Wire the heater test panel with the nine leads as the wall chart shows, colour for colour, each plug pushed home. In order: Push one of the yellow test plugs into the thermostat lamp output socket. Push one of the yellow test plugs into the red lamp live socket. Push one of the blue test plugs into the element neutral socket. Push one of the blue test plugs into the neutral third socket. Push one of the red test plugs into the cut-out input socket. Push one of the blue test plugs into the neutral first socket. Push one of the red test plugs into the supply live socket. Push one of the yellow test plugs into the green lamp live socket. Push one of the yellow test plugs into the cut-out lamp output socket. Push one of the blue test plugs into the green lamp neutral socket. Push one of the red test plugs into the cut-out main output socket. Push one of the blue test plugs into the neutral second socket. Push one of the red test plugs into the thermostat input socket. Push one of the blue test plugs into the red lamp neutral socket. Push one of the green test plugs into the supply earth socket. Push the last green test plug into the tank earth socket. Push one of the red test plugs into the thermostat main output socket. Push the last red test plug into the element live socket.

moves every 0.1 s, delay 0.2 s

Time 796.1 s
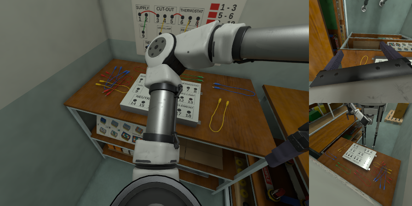C546 R572570275500600500400500502110e508541330 E501546

hold
R500497500
R500490500e500491500
R500482500e500482500
R500477499e500476500
R500477500e500477500
R500481500e500480501
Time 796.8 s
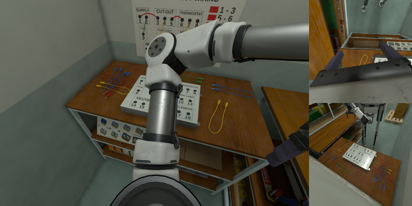C546 R572569275500600500400500502110e508542330 E501546

R500490500e500488501
R500497500
hold
hold
hold
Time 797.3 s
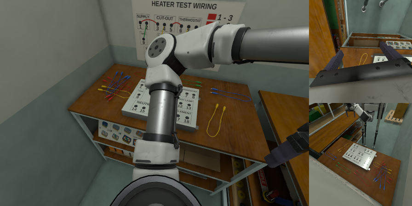C546 R572570275500600500400500502110e508542330 E501546

hold
B504502497
B513507491
B525515482
B536521474
B545526467
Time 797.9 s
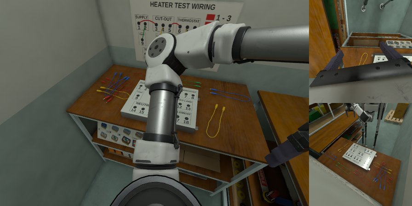C546 R572570275499600501400499502110e507542329 E501546

B552529462
B557531459
B558532458
B556531459
B550528462
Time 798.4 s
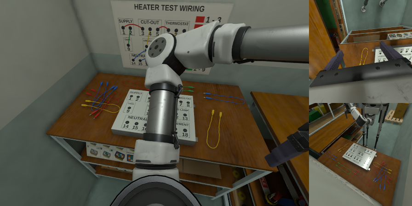C546 R572570275500600501400500502110e507541327 E501546

B543524468
B534519475
B523513483
B511507492
hold
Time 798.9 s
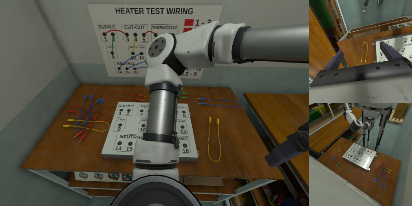C547 R572570275500600500400500502110e508541328 E501546

hold
hold
hold
hold
hold
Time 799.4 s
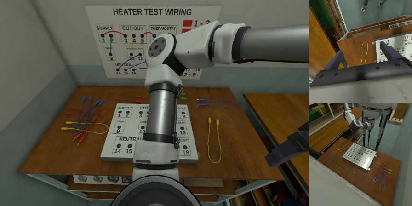C546 R572570275500600500400500502110e508542330 E501546

hold
E498491
E495478
E494469
E495475
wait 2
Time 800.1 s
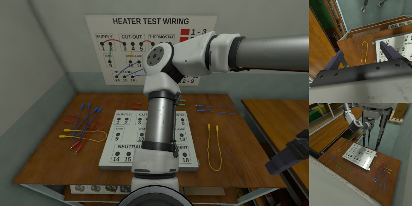C543 R572571276500600500400500500110e506543329 E501542

hold
hold
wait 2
R501510513497488499460
R502521527493476499460
R502528536490468498460
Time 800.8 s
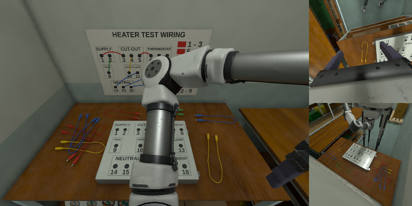C540 R571572276500600500400500499110e505544329 E500539

R502528537490465497500
R502527536491464495500
R502525535491464494460
R503525534492464493461
R503524534493464492500
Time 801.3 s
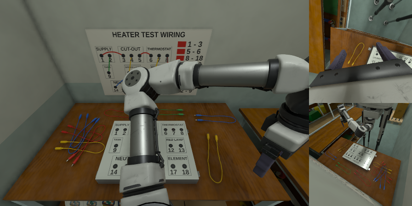C540 R572585292508599487415500448083e488554333 E500539

R502524533494464491500
R501523532495463490500
R501523532497463489500
R501523532498464489500
R501523532500464489500e474510489
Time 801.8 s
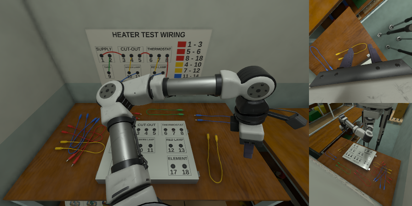C540 R573598309531594487464499407044e468563330 E500539

R500523533501464489500e477506489
R500524533502464489500e484502491
R500524533503464490500e491499495
R500524533505463491500e502502502
R499525534506463491500e511507507
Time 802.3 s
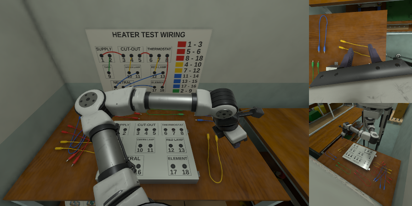C540 R574610326549586514528500404044e455567325 E500539

R499527535508463492500e520514514
R499528535509464493500e528519518
R500528534509466495500e537519519
R500528530508470496500
R499525521507477498500
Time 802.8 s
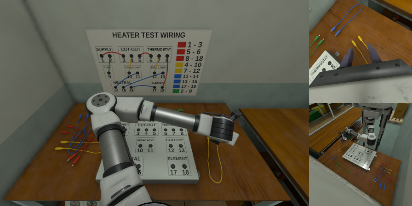C540 R573624344540575553580500440044e461573329 E500539

R499521512505484499500
R500515505503492500500
R500509502501497500500
hold
R499501500
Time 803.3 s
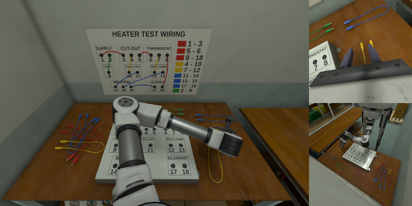C540 R573635353521567571596500472044e474580335 E500539

hold
hold
R502509506500500501482
R504520513500499501500
R506535520
R506542522500499500500e509522501
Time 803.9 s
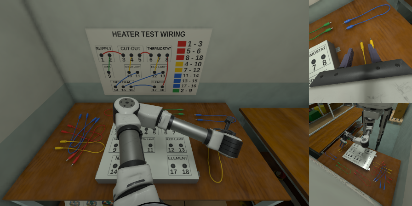C540 R573637354520567572596500473044e475581335 E500539

R504535517500499500500e506516501
R502522510
R501512504
R501506501
hold
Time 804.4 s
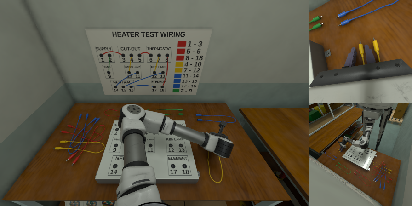C540 R575653362518567572597501475026e478590336 E500539

hold
R500505501499500500474
hold
hold
hold
hold
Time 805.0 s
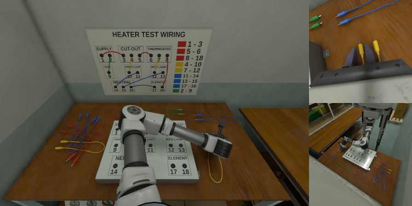C540 R575654363519567572597500475026e478591336 E500539

hold
R501505501
hold
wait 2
R500487501
R500469501496499501500
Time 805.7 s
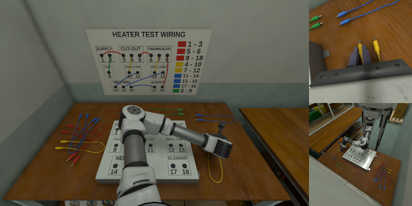C540 R575654363519566572597500475012e478591336 E500539

R498457501488496503500
R495458500478492505500
R490463500473491505500
R484469500472491504500
R476478501472491503500
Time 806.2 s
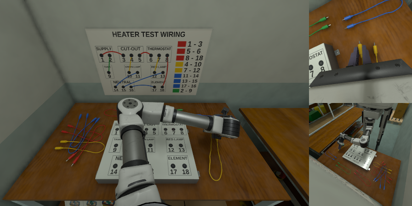C540 R574638363510581557598500482012e478583336 E500539

R471485501472491502500
R469492502472491501500
R468495502471491501500
R467497502471491500500
R467497501472491499500
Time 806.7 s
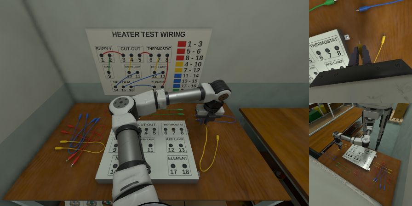C540 R560629364501599512600499498012e473580334 E500539

R466498501472491498500
R466498501472491497500
R464498502472491496500e487473494
R463499502473491496500e487466494
R457501504478491496500e487475494
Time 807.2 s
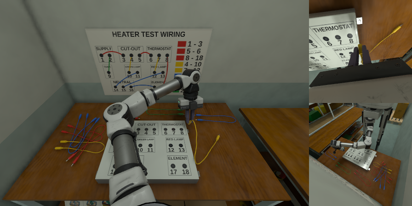C540 R543628364506592462599499515012e468586333 E500539

R458509502482494496500e487497494
R471512503490497498500e492504497
R489513501496499499500e498508500
R500509500e501502500
Re501500500
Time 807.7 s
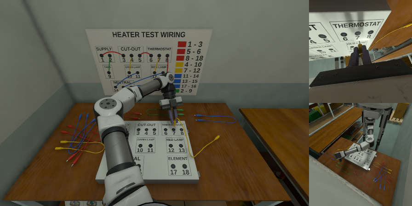C540 R525632365517575436597500526012e462578330 E500539

hold
hold
R500501500
R499503500
R499505500501500500500
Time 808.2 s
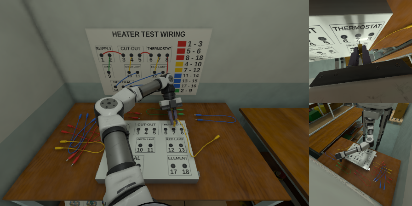C540 R525632365517575436597500526012e462578330 E500539

R499506500
R500506500501500500500
R500506500
R500505500
R500505500
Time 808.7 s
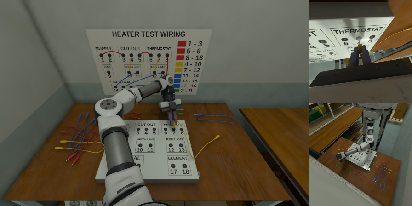C540 R525635365517576437597500526012e461578330 E500539

R500505500
R500506500
R500506500
R500508500
R500510499
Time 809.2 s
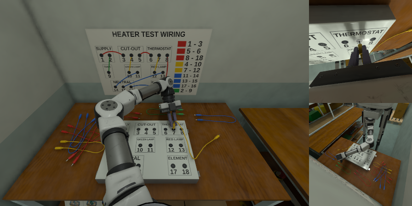C540 R525637365517576437597499526012e461580330 E500539

R500509499
R500508499
R500510499
R500512499
R500513499
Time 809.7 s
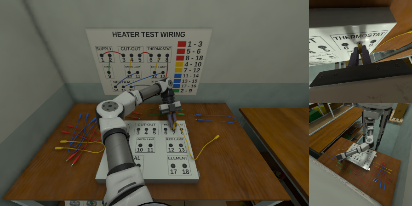C540 R525639366517576437597499526012e462581330 E500539

R500514499
R500513499
R500514499
R500501501500500500500
hold
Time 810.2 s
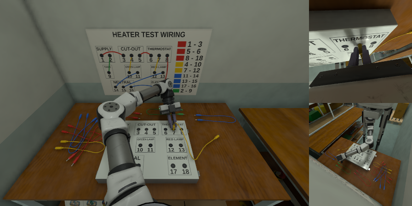C540 R525640366518575437597499526012e463582331 E500539

hold
hold
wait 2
R500501501500500500517
hold
hold
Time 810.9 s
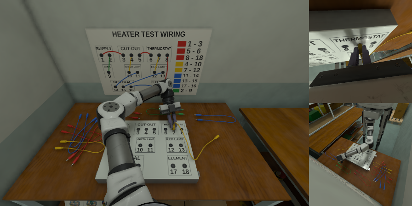C540 R525640365518575436597499526012e462582330 E500539

hold
hold
hold
hold
hold
R498489508
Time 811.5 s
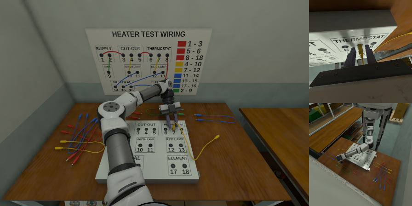C540 R525640366517575436597499526029e463582330 E500539

R496476516501501501500
R496460518505504502500e512472503
R498449514510508503500e510453498
R505444506516512503500
R515448498520516503515
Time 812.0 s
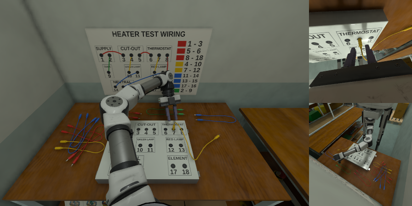C540 R524629371514578439597500522029e466577331 E500539

R528463492522518502500
R540477488523518501500
R547489486523518499500
R548495486523518497500e506489498
R546499486522517495500e504499501
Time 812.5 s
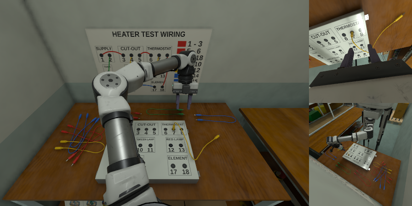C540 R537609369498596471600500493044e469554328 E500539

R545500486522517494500e503507504
R546500486522518493500e504511506
R546500486521518492500e505508505
R546503487520517490500
R544507487520517488500
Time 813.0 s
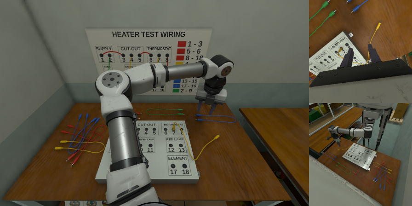C540 R561608362504599510592500461044e472553329 E500539

R537520489520518487500
R528533492519518486500
R516544496517517485500
R507549498516517485500
R501549499513515486500
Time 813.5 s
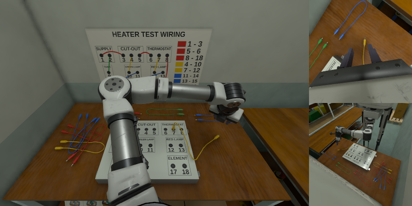C540 R580618357533586538576500434044e472558330 E500539

R499544499511513487500
R499536500507509490500
R499527500505506493500
R499517501
R499510500501501499500
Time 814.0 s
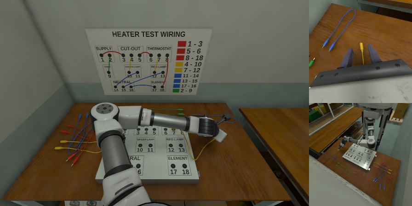C540 R582639356559568543559500419044e458582328 E500539

hold
R500502500
hold
hold
R509515508500500500482
R517529514e521516509
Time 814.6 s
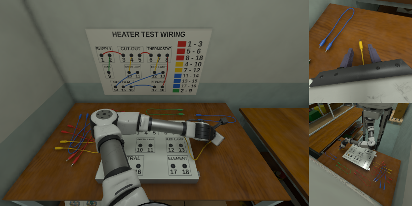C540 R581643356561567543557500418044e456588327 E500539

R516530513e520515508
R510519508500500501500e511512504
R504510504
R501505502
R500503500
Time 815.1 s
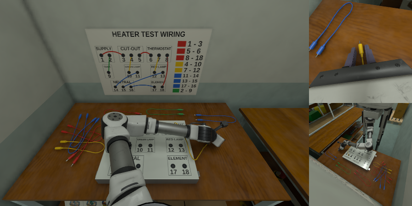C540 R587653361561567543557500418026e463594330 E500539

R500501500
hold
R500501500499500500474
hold
hold
hold
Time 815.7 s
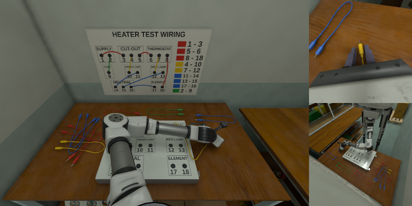C540 R587654361561567542557500418026e463596330 E500539

hold
hold
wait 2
R501484499
R501466499499498502500e501472504
R500449501495492507500
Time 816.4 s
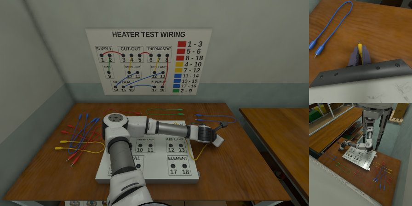C540 R587654361561567542557500418011e463596330 E500539

R500442501490486512500e526436510
R500439500487482514500
R498438498485480515500
R493440497483480514500
R486445495482480513500
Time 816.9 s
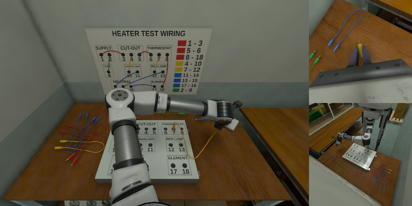C540 R587626361540581542573500432011e472571333 E500539

R474455491481480511500
R464465488481480510500
R455477487480479509500
R451487486479479508500
R448495486478479506500
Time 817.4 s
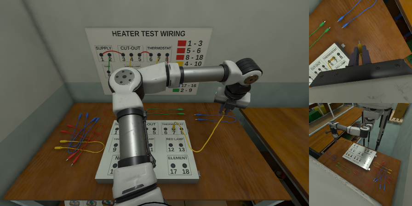C540 R575602357510597522592499462011e480552331 E500539

R447499485478479504500
R447501485478479503500
R447502484478480502500
R446503484478480500500
R445505484478479498500
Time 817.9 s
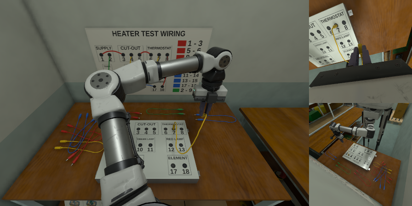C540 R549600349500599486600499498011e466552326 E500539

R446514484478479496500
R451526485478480495500
R464541489480481494500
R478551494482482493500e472547485
R490553497487486494500e483545491
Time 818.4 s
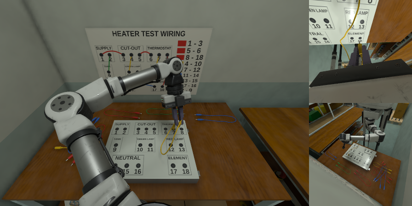C540 R523607341517587453594499533011e443562315 E500539

R497548500491491496500e490538494
R500535500496495498500
R500522500
R500510500
hold
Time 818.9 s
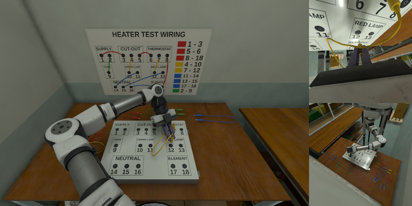C540 R519631339533575443587500550011e434583310 E500539

hold
hold
hold
hold
R499501500
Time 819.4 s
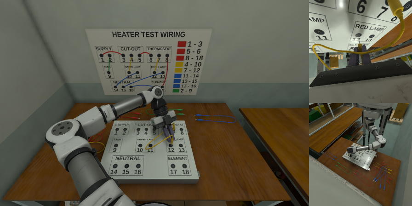C540 R520633339533575443587500550011e434584310 E500539

R500503500
R500505500501500500500
R500506500
R500506500
R500506500
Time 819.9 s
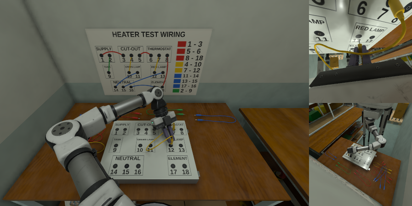C540 R519634339533576444587499550011e434585310 E500539

R500505500
R500505500
R500505500
R500506500
R500508500
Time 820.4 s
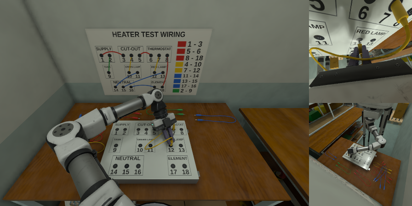C540 R519637339533576444587499550011e434586310 E500539

R500510500
R500512500
R500514500
R500501501501500501500
hold
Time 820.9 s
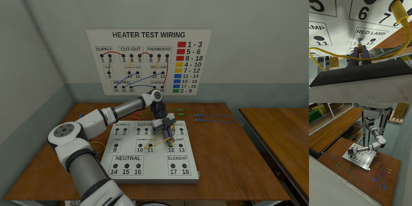C540 R519637340534575443587498550012e434587311 E500539

R501500500
hold
hold
hold
hold
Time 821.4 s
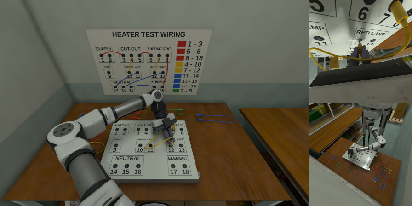C540 R519637339533576444587499550011e434586310 E500539

R500499500
R500497500
R500496500
R499497501
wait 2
R500501500
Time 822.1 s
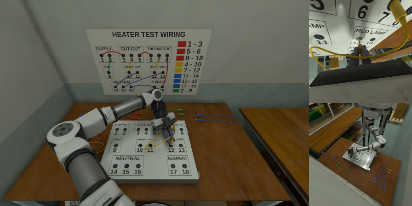C540 R519636339533576444587499550011e434586310 E500539

R500504500
R500505500
R500506500
R500506500
R500508500
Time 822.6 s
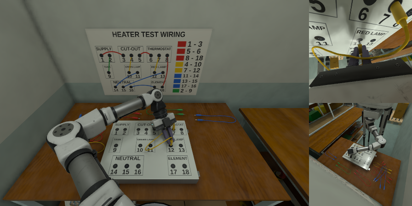C540 R519637340534575444587499550011e434586310 E500539

R500500500
hold
hold
hold
hold
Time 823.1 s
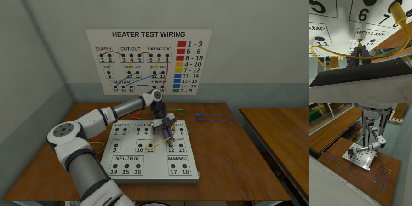C540 R519637340534575444587499550011e434586310 E500539

hold
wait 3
R500498500
R500496500
R501497498501500500500
R502499496
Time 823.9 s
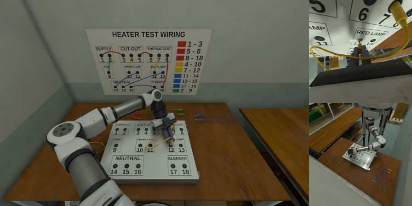C540 R519636340533576444587499550011e434586310 E500539

R502500497
hold
R500502500
R500504500
R500506500
